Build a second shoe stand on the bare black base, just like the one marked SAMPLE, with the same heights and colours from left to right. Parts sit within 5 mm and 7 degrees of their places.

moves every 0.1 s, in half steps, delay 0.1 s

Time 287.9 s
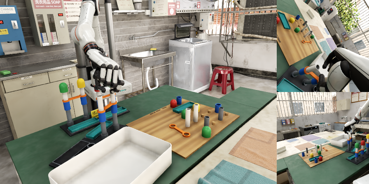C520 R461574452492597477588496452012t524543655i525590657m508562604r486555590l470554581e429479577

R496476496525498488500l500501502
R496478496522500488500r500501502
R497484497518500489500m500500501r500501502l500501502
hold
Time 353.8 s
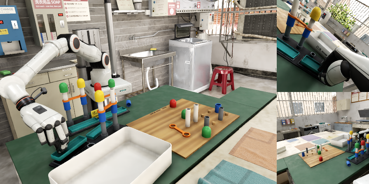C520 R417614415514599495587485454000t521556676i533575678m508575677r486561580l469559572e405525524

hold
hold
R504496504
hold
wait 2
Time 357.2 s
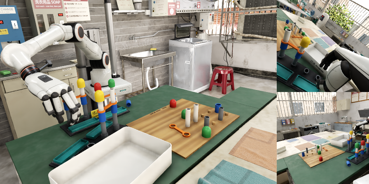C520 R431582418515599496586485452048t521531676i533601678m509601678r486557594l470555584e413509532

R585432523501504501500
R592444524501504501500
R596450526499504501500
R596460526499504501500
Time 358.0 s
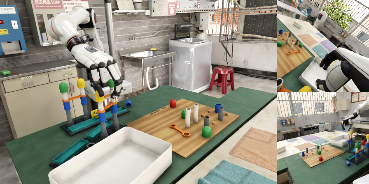C520 R473564427511599496583489445048t521531676i533601678m509601678r486557594l470555585e430494547

R605482528500506500500
R603488527500506500500
R603492527499506501500
R603494527499506501500
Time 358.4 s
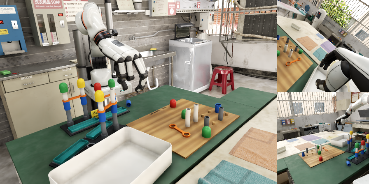C520 R495561432509600496580490441048t521531676i533601678m509601678r486557594l470555585e438491551

R603494527499506501500
R603498527499508501500
R603502527500508500500
R603506527500506500500
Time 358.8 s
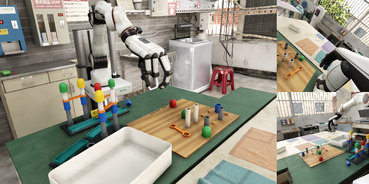C520 R518561437507600496577492436048t521531676i533601678m509601678r486557594l470555585e447492553

R603510527499504501500
R600516527499504501500
R600524527500506500500
R597532524500506500500
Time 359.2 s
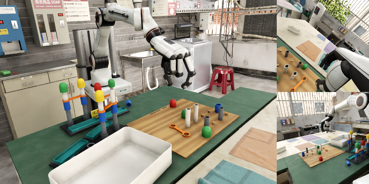C520 R541565442505600497574494433048t521531676i533601678m509601678r486557594l470555585e457496552

R593540523
R589552522497502500500
R577564519499504499500
R567578518
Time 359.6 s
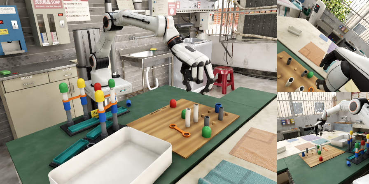C520 R560577447504600497572495431048t521531676i533601678m509601678r486557594l470555585e467503550

R551586512500502500500
R534584507
R520580505
R507566504
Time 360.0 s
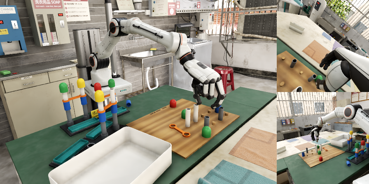C520 R569595449503600497572496430048t521531676i533601678m509601678r486557594l470555585e474510547

R499548501
R496522499
hold
hold
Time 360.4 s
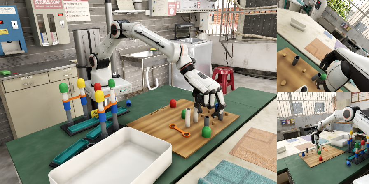C520 R570602449504600497572495430048t521531676i533601678m509601678r486557594l470555585e475512547

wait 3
R494498500
hold
hold
R497498500
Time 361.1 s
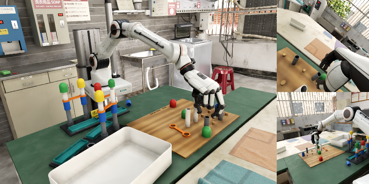C520 R569602449504600497572495430048t521531676i533601678m509601678r486557594l470555585e474512547

hold
R497502500t501501500i500498500m500498500
R499518501t501504500i500495500m500495500
R497538503
R497544503i500495500m500495500
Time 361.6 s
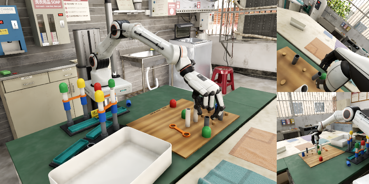C520 R569606449504600497572495430041t522535676i533597678m509597678r486557594l470555585e475513546

R497534500t500502500i500495500m500495500
R497516500t500502500i500495500m500495500
Rt500503500i500495500m500495500
Ri500495500m500495500
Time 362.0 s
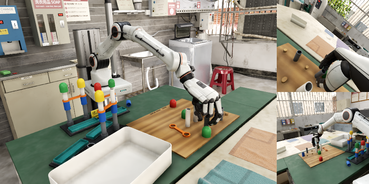C520 R569612449504600497572495430032t522537676i533591678m509590678r486557594l470555585e476514545

Rt500503500i500495500m500495500
Rt499503500i500495500m500495500
Rt499504500i500495500m500495500
Rt500504500i500495500m500495500
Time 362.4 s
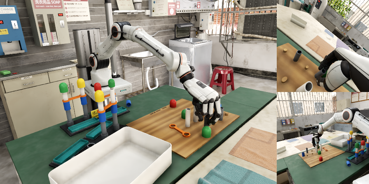C520 R569611449504600497572495430022t521541676i533584678m509584678r486557594l470555585e476514545

Rt500504500i500495500m500495500
Rt500504501i500495500m500495500
R499494501t500500501i500494500m500499500
R499476501t500503499i500499499m500499499r500500499l500500499
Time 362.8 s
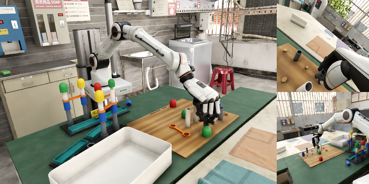C520 R569611449504600497572495430015t521543677i534579679m509580678r486557594l470555585e476514545

R496454502t501507497i499498498m500498498r500501497l500501497
R490428499t501510497i499498498m500497498r500500496l501500496
R479410497t501506499m500498499r500500496l501501496
R461400492t500506499i499496499m499497499r500500496l501501496
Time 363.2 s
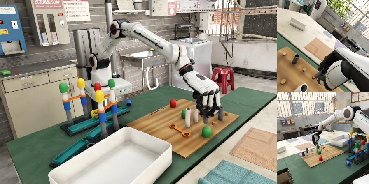C520 R567597448504600497571495430013t522545676i534580678m509579677r486557590l470556581e473509548

R444406490500502500500t501507499i499495499m499496499r500500496l501501497
R427416485t501508498r500501496l500501497
R416424482t501509498i499494498r500501496l500501497
R406438479501502501500t501510498i499493498m500495499r499501496l500501497
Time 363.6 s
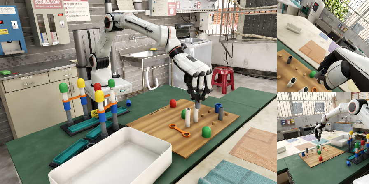C520 R553579445505600496571494430013t522545676i534580678m508579678r486558585l470558576e463500551

R401448477r499501496l500501497
R396456478501502501500
R394460479m500496498r500502498l500501498
R394466476501504501500
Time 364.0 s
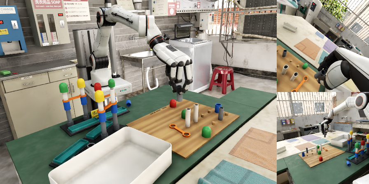C520 R532569441505600496570494429012t522545677i534579678m509578678r486559581l469559573e453493554

R393470475
R389474476501504501500t500510497r499502499
R390474478
R389478476501504501500
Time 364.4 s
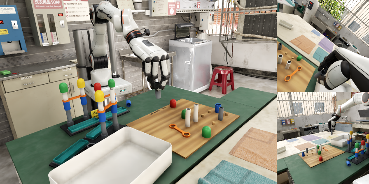C520 R509563436505600496568494427012t521545676i534579678m509578678r485561580l469559572e444489556

R390482475
R391490476501504501500
R390494475
R393502478501502501500
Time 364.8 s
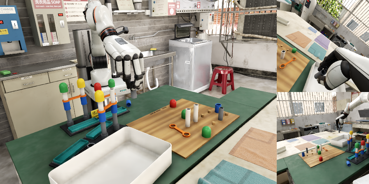C520 R485560430505600496566494425012t521545676i534579678m509578678r485561580l469559572e436488556

R391512476501504501500
R394524476501504501500
R397536479
R409554481
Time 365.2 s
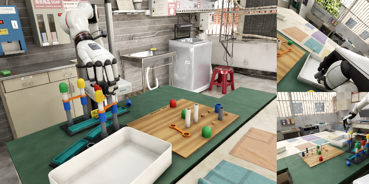C520 R462565425505600497564494424012t521545676i534579678m509578678r485561580l469559572e430490553

R416570482500502503500
R434586486
R450596489500502500500
R469594493
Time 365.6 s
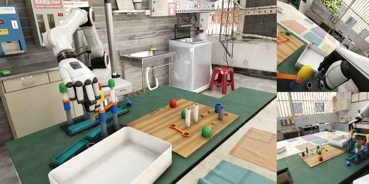C520 R447583422505600497564495423012t521545676i534579678m509578678r485561580l469559572e425494546

R480586498
R492568500
R497546503
R500524503
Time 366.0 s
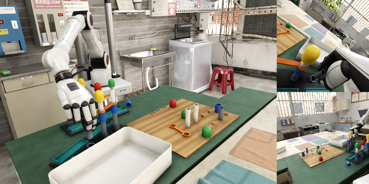C520 R444599421505600497564495423012t521545676i534579678m509578678r485561580l469559572e423498542

hold
hold
hold
hold
Rt502510497
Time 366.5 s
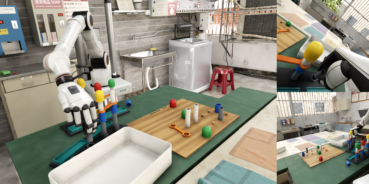C520 R444600422505600497563495423012t521545676i534579678m509578678r485561580l469559572e424498542

R503496503
hold
R502498504
hold
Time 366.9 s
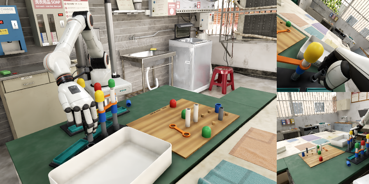C520 R445600422505600497563495423012t522545676i534579678m509578678r485561580l469559572e424498542

hold
R501512499502500504500
R503524494503500506500
R503526497504500504500
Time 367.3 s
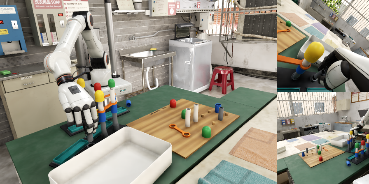C520 R445602421503600498564497423012t522545676i534579678m509578678r485561580l469559572e424499540

R500518500
R500516503
R500522503
R500526500
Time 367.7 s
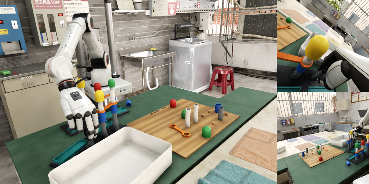C520 R445607421502600500564499423012t522545676i534579678m509578678r485561580l469559572e424501538

R500526500
R500516503
R500504503497500500500
hold
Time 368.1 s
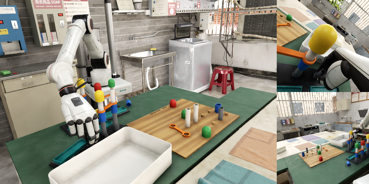C520 R445611421502600499564498423012t522545676i534579678m509578678r485561580l469559572e424502537

hold
R500502503t500508498i498495498m500498499
R500500503t500503500i499498500m500499500
Rt500499500i500501500m500501500
R500494503t500499500i500501500m500501500
R499468504t500498500i500502500m500502500
R499434504t500498500i500502500m500503500
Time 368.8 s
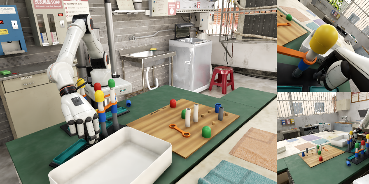C520 R445611421502600499564498423015t522543676i534581679m509579678r485561580l469559572e424501538

R502406504500500500500t500495500i500508500m500508500r500499502l500499502
R506396505t500490500i500515500m500516500r500500505
R513390507t500486500i500516499m500518500r500497508l501497507
R519388509t500491500i500512499r500499504l501499504
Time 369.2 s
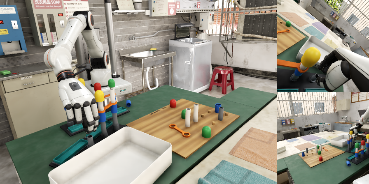C520 R446591421502600498563498423036t521535676i534593679m509592678r485560583l469558574e425496545

R529390513t500497500r501496506l501498507
R537394515t500502500i500502500r500498505l501499506
R550406519t500503500l501498504
R565412524r500500503l501500502
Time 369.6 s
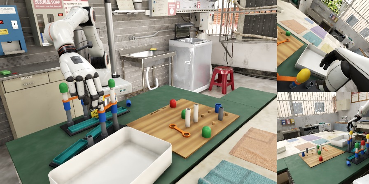C520 R453568423502600498563498423049t521530676i534601678m509601678r486556591l470555583e428491551

R576426529500498500500r500501502
R585440532
R593456534
R596470537501498499500
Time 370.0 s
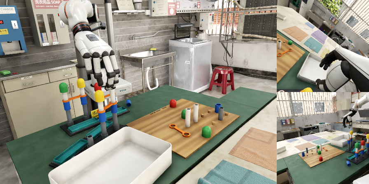C520 R470553429501600498564498423048t521531676i534601678m509601678r486557593l470556584e434488556

R601484538500498497500
R602496537499498499500
R604506538499498499500
R604512538
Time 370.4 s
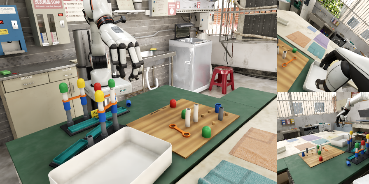C520 R493551436502600498565498424048t521532676i534601678m509601678r486557594l470556584e440486560

R598518535500498497500
R601524538
R596530537499498499500
R596532537
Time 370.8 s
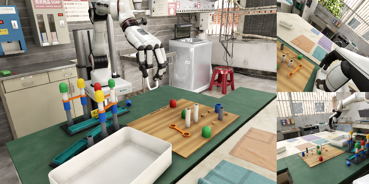C520 R515556444502600499566498425048t521532676i534601678m509601678r486557594l470556584e446487562

R593534534499498499500
R596536534498496496500
R596540534
R593540534
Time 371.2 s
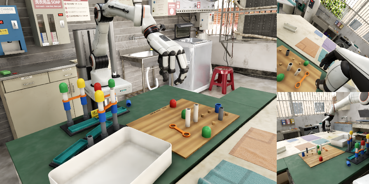C520 R536564451503600498567497426048t521532676i534601678m509601678r486557594l470556584e454489561

R591542534499498499500
R591544534
R589546533
R591548532
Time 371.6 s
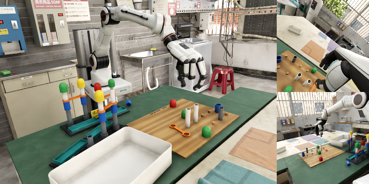C520 R557574458502600498568497426048t521532676i534601678m509601678r486557594l470556584e464495559

R591550532498498496500
R588550532
R588552532
R583552530
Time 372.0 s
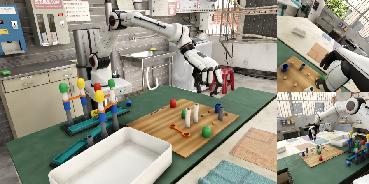C520 R577585465503600498568496427048t521532676i534601678m509601678r486557594l470556584e476504557

R576556526499498499500
R560554520
R539550514
R519538506
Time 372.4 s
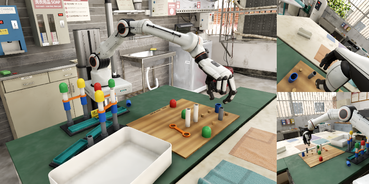C520 R593598470502600497569496428048t521532676i534601678m509601678r486557594l470556584e485514556

R504520501
hold
hold
hold
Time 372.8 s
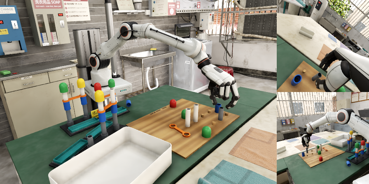C520 R594602470503600497569495428048t521532676i534601678m509601678r486557594l470556584e486515556

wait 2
R496498499
R493498499
hold
R497496500
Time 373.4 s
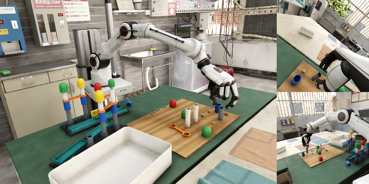C520 R594602470503600497569495428048t521532676i534601678m509601678r486557594l470556584e486514555

hold
hold
R496518502t500505500i500496500m500495500
R496538502
R499544501t500504500i500496500m500495500
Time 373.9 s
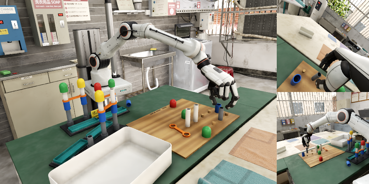C520 R594605470503600497569495428043t521534676i534599678m509598678r486557594l470556584e486516555

R499532501t500504500i500496500m500495500
R496518502i500496500m500495500
Rt500504500i500496500m500495500
Rt500504500i500496500m500495500
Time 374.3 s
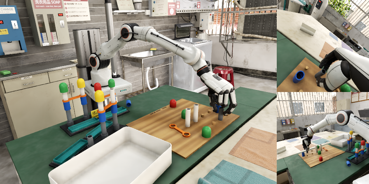C520 R594612470503600497569495428032t522539676i534594678m509591678r486557594l470556584e487517554

Rt500504500i500496500m500495500
Rt500504500i500496500m500495500
Rt500504500i500496500m500495500
Rt499504500i500496500m500495500
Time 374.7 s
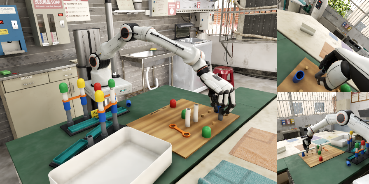C520 R594611470503600497569495428021t522544676i534588678m509585678r486557594l470556584e487517554

Rt499504500i500496500m500495500
Rt500504500i500495500m500495500
R499494501t500499500i500495500m500500499
R499478501i500495500
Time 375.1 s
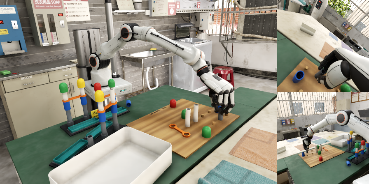C520 R594611470503600497569495428014t521546677i534583678m509581679r486557594l470556584e487517554

R494456500t500506499i499500500m500497499
R486428495499502499500t501511498i499500499m500494499r500500497l500500498
R473414491500504500500i499499499r500500496l501500496
R452416481500506500500i499496499r500500496
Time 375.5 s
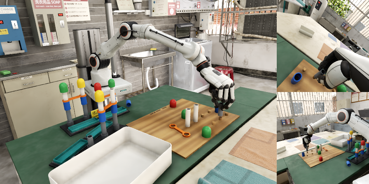C520 R592600469504600496568494427013t522548677i534583678m509580679r486557592l470556583e484512556

R429426470500510500500t500509497i499495498m500494497r500500496l501501496
R412444463501514501500t500510497r500500496l501501496
R405458459501516501500i499495498r500501496
R401474458501518501500r500501496l500501497
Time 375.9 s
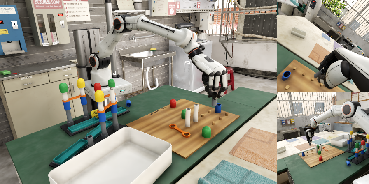C520 R577586463504600496562494421012t522548677i534583678m509579678r486557586l470557578e474502558

R398482458501520501500r500501496l500501497
R396490456501522501500t499510497r499501496l500501497
R396494456500524503500
R396498456500524503500r499502498l500501498
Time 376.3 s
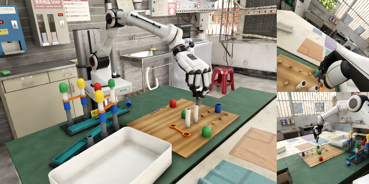C520 R555583454504600496549495413012t522548677i534583678m509579678r486558582l470558574e464495559

R398500455500526503500
R398500455500526503500
R398500455500528503500m499495498r500502499l500501499
R399500456500528503500
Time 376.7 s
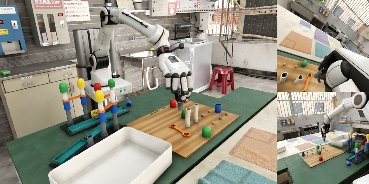C520 R533583444502600496531495405012t522548677i534583678m509579678r486560580l469559573e457492559

R399502456500528503500
R396502456500528503500
R398500455499528501500
R398500455499528501500
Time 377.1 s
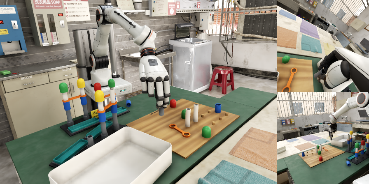C520 R511583435501600496511495401012t521548676i533583678m508579678r486561580l469560572e452491557

R399500456501528501500
R398502455500528503500
R398502455499528501500
R398500455499526501500
